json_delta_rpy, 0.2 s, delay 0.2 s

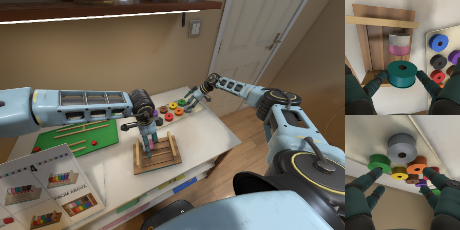R 609 -361 860, 36 50 -78, -81 58 0, 67, tips 18 -42 131, 19 42 131, -19 42 131, -19 -42 131. L 429 -61 915, 14 -2 -99, 98 -11 14, 112, tips 19 92 116, 19 -95 112, -19 -35 131, -19 34 131. Base. Camera 126 -35 1362, 62 -28 -74, -41 -91 0

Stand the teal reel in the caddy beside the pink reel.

{"right": {"position": {"x": -0.3, "y": -0.1, "z": -13.3}, "grip": 0.61}, "left": {"position": {"x": 0.4, "y": 0.0, "z": -24.3}}}
